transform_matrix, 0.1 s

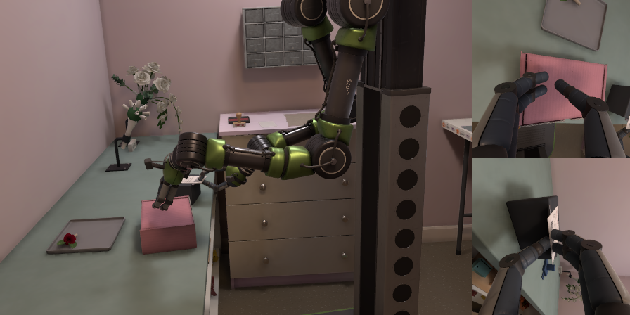R 440 -259 77, 93 -33 -18, 17 -5 98, 0, tips 0 -7 145, 12 7 146, -12 7 147. L 590 73 133, 43 -27 -86, -1 -96 29, 9, tips 0 14 145, 12 -12 146, -12 -13 146. Base. Camera 552 1369 614, -14 -95 -27, -99 15 -5
right matrix: 0.330 0.168 0.929 0.440 0.944 -0.054 -0.326 -0.259 -0.005 0.984 -0.176 0.077; gripper: 0.000; thumb: 0.000 -0.007 0.145; index: 0.012 0.007 0.146; middle: -0.012 0.007 0.147
left matrix: 0.905 -0.013 0.426 0.590 0.113 -0.957 -0.268 0.073 0.411 0.291 -0.864 0.133; gripper: 0.009; thumb: 0.000 0.014 0.145; index: 0.012 -0.012 0.146; middle: -0.012 -0.013 0.146
base: 0.000 0.000 0.000

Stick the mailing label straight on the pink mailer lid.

right matrix: 0.330 0.169 0.929 0.440 0.944 -0.054 -0.325 -0.259 -0.005 0.984 -0.178 0.077; thumb: 0.000 0.003 0.140; index: 0.012 -0.002 0.142; middle: -0.012 -0.003 0.142
left gripper: 0.010; thumb: 0.000 0.014 0.146
